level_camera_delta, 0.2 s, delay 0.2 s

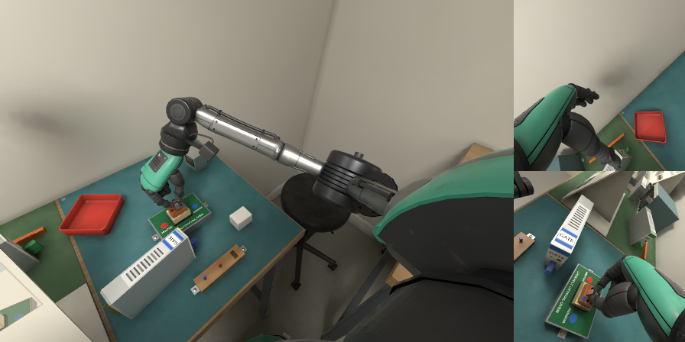R -185 438 325, 7 99 7, -75 10 -65, 0, tips 15 36 124, 16 56 125, 7 44 67, -10 41 60, -22 40 54. L -426 192 285, 0 100 0, 52 0 -85, 96, tips 15 12 123, 21 -106 124, 4 -106 125, -13 -107 122, -28 -104 102. Base. Camera 526, 2 71 70, 100 -3 0

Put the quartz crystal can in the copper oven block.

R500508501500500500500t501505498i501494498m500500500r500500500l500500500 L500500500 B500500500
